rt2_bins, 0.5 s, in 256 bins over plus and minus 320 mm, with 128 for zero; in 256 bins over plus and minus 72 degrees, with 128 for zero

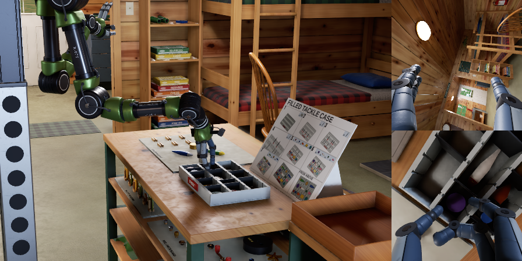R 520 -415 49, 13 -11 -98, -72 -69 -2, 22, tips 0 -35 146, 12 30 147, -12 -22 98. L 410 586 478, 64 71 29, 19 22 -96, 126, tips 0 75 145, 12 -74 147, -12 -74 147. Base. Camera -249 -2288 718, 35 90 -26, 93 -36 1

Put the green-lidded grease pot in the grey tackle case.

0 132 150 137 132 134 138 211 128 130 128 128 129 128 128 128 128 128 128 128 128 128 128 0 128 128 128 128 128 128 128 128 128 128 128 128
